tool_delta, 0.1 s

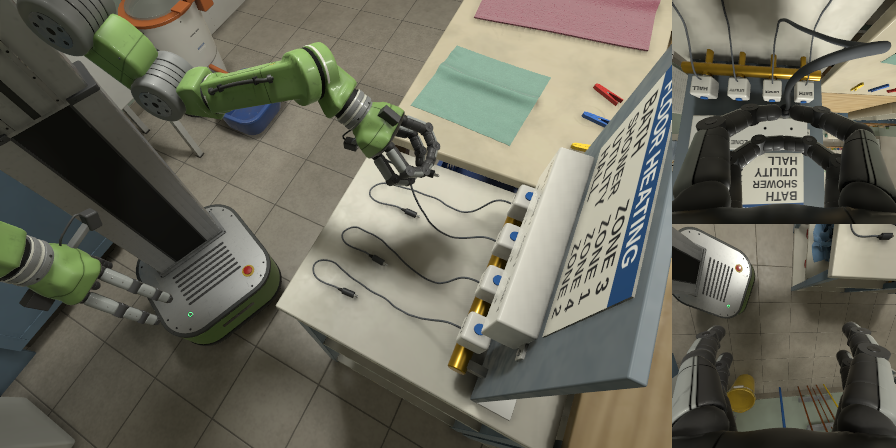R -396 542 175, 17 98 6, 89 -13 -44, 126, tips 18 -74 147, 18 74 147, -18 74 147, -18 -74 147. L 106 538 377, 74 58 -34, 42 0 91, 7, tips 18 13 132, 18 -11 132, -18 -5 129, -18 6 129. Camera 748, -9 89 46, 99 10 0

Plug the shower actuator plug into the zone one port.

R500500500 L454513518502500502493t500486491i500521486m500515489r500485490
